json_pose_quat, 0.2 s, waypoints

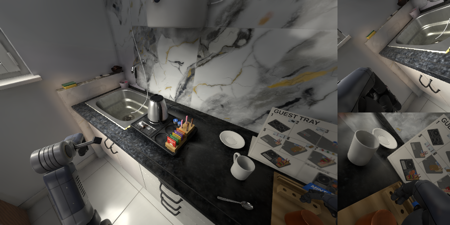R 236 -479 969, 0 0 -100, 99 -11 0, 77, tips 15 1 125, 24 92 126, 7 93 125, -10 41 66, -21 39 59. L 442 394 1007, 21 13 -97, -83 -50 -25, 0, tips 21 -44 80, 17 -48 125, 6 -44 74, -10 -40 66, -22 -39 60. Base. Camera 118 2 1473, 80 2 -60, 3 -100 0
{"right": {"position": [0.236, -0.479, 0.969], "rotation": [0.000, 0.745, 0.668, 0.003], "gripper": 0.077, "thumb": [0.015, 0.001, 0.125], "index": [0.024, 0.092, 0.126], "middle": [0.007, 0.093, 0.125], "ring": [-0.010, 0.041, 0.066], "little": [-0.021, 0.039, 0.059]}, "left": {"position": [0.442, 0.394, 1.007], "rotation": [0.108, -0.865, 0.486, -0.062], "gripper": 0.000, "thumb": [0.021, -0.044, 0.080], "index": [0.017, -0.048, 0.125], "middle": [0.006, -0.044, 0.074], "ring": [-0.010, -0.040, 0.066], "little": [-0.022, -0.039, 0.060]}, "base": [0.000, 0.000, 0.000]}

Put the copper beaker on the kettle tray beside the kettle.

{"right": {"position": [0.233, -0.483, 0.967], "rotation": [-0.002, 0.744, 0.668, 0.000], "middle": [0.006, 0.093, 0.125]}, "left": {"position": [0.442, 0.394, 1.006], "ring": [-0.010, -0.040, 0.067]}}
